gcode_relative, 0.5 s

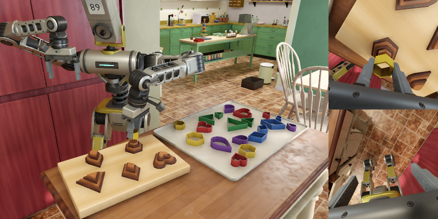R 325 -106 252, 0 0 -100, 0 -100 0, 110. L 484 230 101, -5 -16 -99, 95 -31 0, 36. Base. Camera 1271 460 546, -91 -13 -40, -15 99 1

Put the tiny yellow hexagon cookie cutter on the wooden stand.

T2 G91 G1 X1.0 Y-0.8 Z-0.4 A0.0 B0.2 C0.2 S31.9
